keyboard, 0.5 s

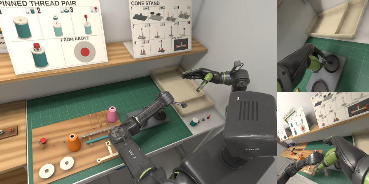R 328 499 609, -82 42 -38, -42 0 91, 96, tips 15 -12 123, 21 106 124, 4 106 125, -13 107 122, -28 104 102. L 258 786 664, -1 100 0, -22 0 -98, 0, tips 10 -35 125, 21 -56 126, 7 -45 69, -10 -42 61, -22 -41 56. Base. Camera 1681, 10 70 71, 99 -14 0

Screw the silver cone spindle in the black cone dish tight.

L> x1 thumb -10 12 2 index 8 -13 4
